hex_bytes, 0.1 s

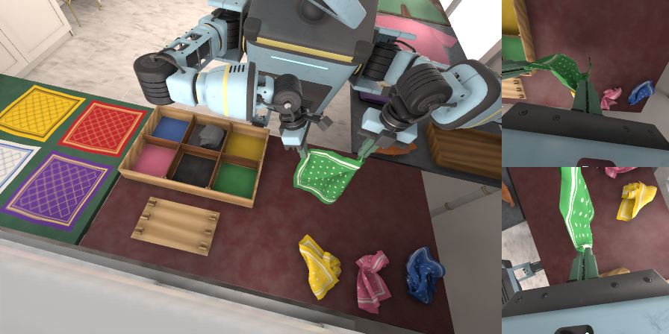R 206 542 378, 44 88 -17, -36 0 -93, 2. L 346 472 343, -1 100 0, 94 1 -35, 2. Base. Camera 793, 7 86 51, 100 -9 0

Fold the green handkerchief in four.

7FB7E57F080F7977F0FCF8228098217F87F58D7FEA800800800
